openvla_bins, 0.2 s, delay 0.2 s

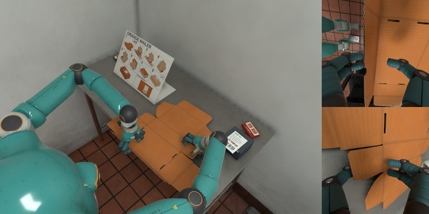R 145 207 1087, -38 32 87, -62 -79 2, 49, tips 0 -34 132, 12 32 131, -12 32 130. L -131 186 1033, -2 67 74, 69 -53 49, 48, tips 0 33 129, 12 -32 131, -12 -32 130. Base. Camera 972, 2 -67 -74

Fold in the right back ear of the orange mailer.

128 128 128 128 128 128 98 128 128 127 128 128 128 128 128 128 137 119 135 129 106 103 97 128 128 128 128 128 128 128 128 128 128 128 128
